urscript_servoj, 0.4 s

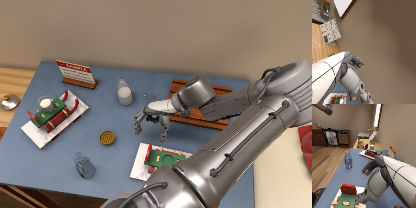R joints 71 74 -121 98 -1 37 89, 469 -268 150, -42 31 -85, 52 85 5, 68, tips 12 9 134, 26 93 136, 6 93 136, -11 44 71. L joints 25 71 28 116 -101 76 -67, 550 349 654, 58 -80 -17, -72 -60 35, 104, tips 9 10 133, 25 -112 135, 6 -113 135, -11 -113 131. Torso joints 908. Camera 28 -282 996, 55 -2 -83, -11 -99 -5
servoj([1.2380, 1.2886, -2.1197, 1.7140, -0.0211, 0.6431, 1.5545]) # right
rq_move(88) # right
set_thumb([0.012, 0.009, 0.134]) # right
set_index([0.026, 0.093, 0.136]) # right
set_middle([0.006, 0.093, 0.136]) # right
set_ring([-0.011, 0.044, 0.071]) # right
servoj([0.4379, 1.2363, 0.4819, 2.0225, -1.7668, 1.3238, -1.1648]) # left
rq_move(0) # left
set_thumb([0.009, 0.010, 0.133]) # left
set_index([0.025, -0.112, 0.135]) # left
set_middle([0.006, -0.113, 0.135]) # left
set_ring([-0.011, -0.113, 0.131]) # left
set_torso([0.908])

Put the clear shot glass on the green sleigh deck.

servoj([1.1379, 1.2451, -2.0140, 1.5539, 0.2026, 0.6634, 1.6101]) # right
set_thumb([0.011, 0.009, 0.134]) # right
set_ring([-0.011, 0.043, 0.071]) # right
servoj([0.4372, 1.2364, 0.4834, 2.0231, -1.7664, 1.3242, -1.1647]) # left
